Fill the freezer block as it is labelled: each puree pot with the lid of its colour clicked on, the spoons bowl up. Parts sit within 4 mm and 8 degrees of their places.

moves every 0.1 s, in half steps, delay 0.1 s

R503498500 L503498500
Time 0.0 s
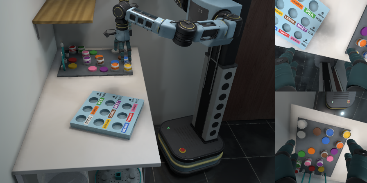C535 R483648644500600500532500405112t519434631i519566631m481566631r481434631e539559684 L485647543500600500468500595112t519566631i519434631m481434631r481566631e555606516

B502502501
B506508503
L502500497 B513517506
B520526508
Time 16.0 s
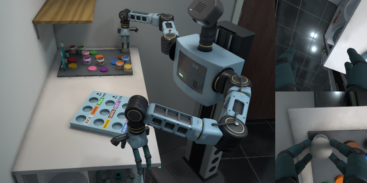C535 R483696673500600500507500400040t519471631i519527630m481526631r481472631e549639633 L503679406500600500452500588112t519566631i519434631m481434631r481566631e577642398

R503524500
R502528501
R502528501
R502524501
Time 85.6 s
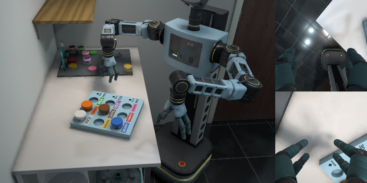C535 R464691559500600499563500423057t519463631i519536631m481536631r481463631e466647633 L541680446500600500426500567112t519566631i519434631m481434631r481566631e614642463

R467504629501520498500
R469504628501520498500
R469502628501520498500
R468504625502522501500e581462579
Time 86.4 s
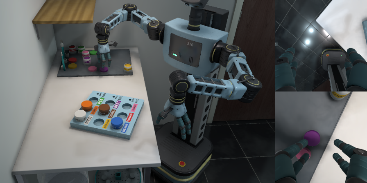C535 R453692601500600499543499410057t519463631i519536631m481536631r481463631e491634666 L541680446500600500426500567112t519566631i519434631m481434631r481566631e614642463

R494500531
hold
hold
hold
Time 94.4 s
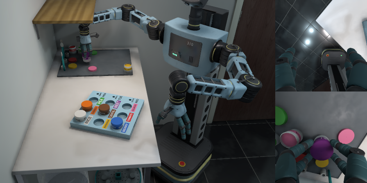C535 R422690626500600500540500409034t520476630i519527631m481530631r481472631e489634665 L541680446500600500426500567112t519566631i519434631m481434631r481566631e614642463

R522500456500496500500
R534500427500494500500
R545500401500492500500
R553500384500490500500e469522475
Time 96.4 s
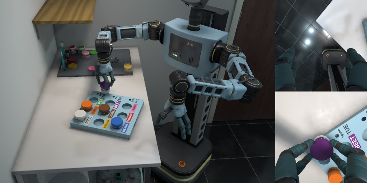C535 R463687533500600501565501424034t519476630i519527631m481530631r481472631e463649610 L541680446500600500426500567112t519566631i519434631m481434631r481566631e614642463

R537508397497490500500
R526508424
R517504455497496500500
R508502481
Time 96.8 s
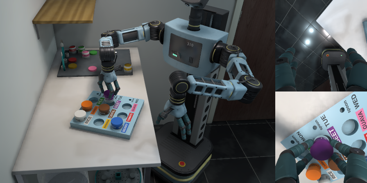C535 R469689515500600501569501427034t519476630i519527631m481530631r481472631e466650591 L542680445500600500426500567112t519566631i519434631m481434631r481566631e614642463

hold
R500498500
hold
hold
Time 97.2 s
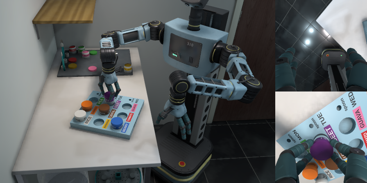C535 R470689514500600500569500428034t519476630i519527631m481530631r481472631e466650589 L542680446500600500426500567112t519566631i519434631m481434631r481566631e614642463

hold
hold
R499500504
hold
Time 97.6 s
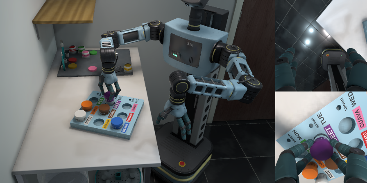C535 R470689514500600500569500428034t519476630i519527631m481530631r481472631e466649589 L542680446500600500426500567112t519566631i519434631m481434631r481566631e614642463

hold
hold
R502506504
R502514504
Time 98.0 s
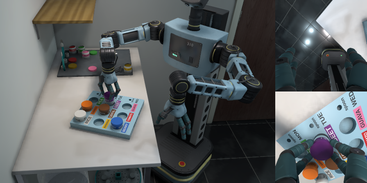C535 R469689514500600500569500428034t519476630i519527631m481530631r481472631e466650589 L542680446500600500426500567112t519566631i519434631m481434631r481566631e614642463

R502522504
R500526503
R500526503
R502524501
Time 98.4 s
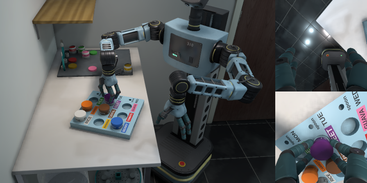C535 R469693514500600500569500428034t519476630i519527631m481530631r481472631e466651590 L542680446500600500426500567112t519566631i519434631m481434631r481566631e614642463

R502516501
hold
hold
hold
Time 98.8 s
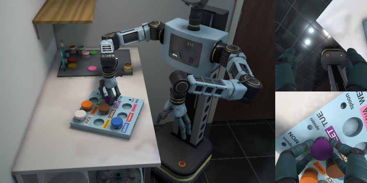C535 R469695514500600500569500428034t519476630i519527631m481530631r481472631e466652590 L542680446500600500426500567112t519566631i519434631m481434631r481566631e614642463

Rt499510498i500484496m500482496r500516496
Rt500503499i500494499m500494499r500506499
Rt500499500i500501500m500501500r500499500
Rt500497500i500503500m500503500r500497500
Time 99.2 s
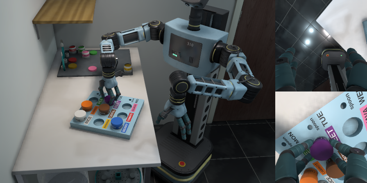C535 R469695514500600500569500428036t519475631i519527631m481531631r481471631e466652590 L542680446500600500426500567112t519566631i519434631m481434631r481566631e614642463

Rt500496500i500505500m500505500r500495500
Rt500489500i500509500m500509500r500491500
Rt499490500i500509500r500493500
Rt499494500i500504500m500501500r500497500
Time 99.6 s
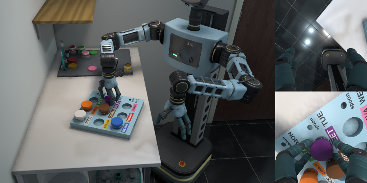C535 R469696514500600500569500428051t519467631i519534631m481537631r481465631e466652590 L541680446500600500426500567112t519566631i519434631m481434631r481566631e614642463

hold
Rr500501500
hold
Rm500499500
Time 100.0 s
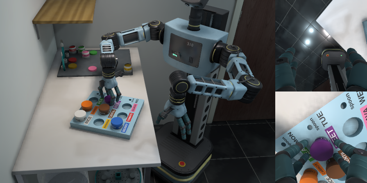C535 R469696514500600500569500428057t518464631i519537631m481537631r481463631e466652590 L542680446500600500426500567112t519566631i519434631m481434631r481566631e614642463

hold
hold
R500484503
R499470507
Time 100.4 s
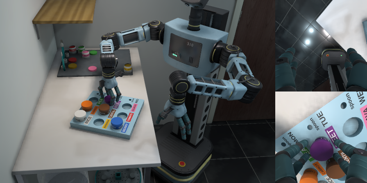C535 R469696514500600500569500428057t518464631i519537631m481537631r481464631e466652590 L542680446500600500426500567112t519566631i519434631m481434631r481566631e614642463

R495460519
R487462536
R477474566
R464490594
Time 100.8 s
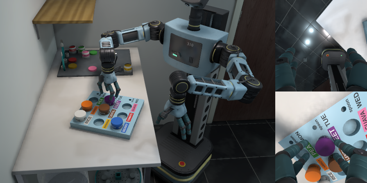C535 R468690518500600500569500428057t518464631i519537631m481537631r481464631e465650592 L542680445500600500426500567112t519566631i519434631m481434631r481566631e614642463

R457500616
R453502625
R453504631
R450504631
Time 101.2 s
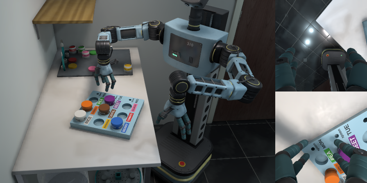C535 R461689537500600499569500428057t518464631i519537631m481537631r481464631e463650609 L541680446500600500426500567112t519566631i519434631m481434631r481566631e614642463

R452506633
R450504631
R452504633
R452504630
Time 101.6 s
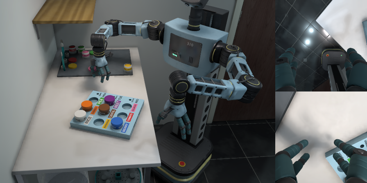C535 R452690559500600499569500428057t518464631i519536631m481537631r481464631e466648631 L541680446500600500426500567112t519566631i519434631m481434631r481566631e614642463

R453504631
R452504630
R452502630
R453502628
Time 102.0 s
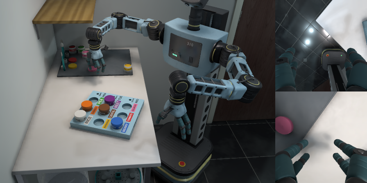C535 R443691581500600499569499428057t518464631i519536631m481537631r481464631e474642649 L541680446500600500426500567112t519566631i519434631m481434631r481566631e614642463

R455502625
R459504618e547482547
R467502594e535492533
R477500566e522498520
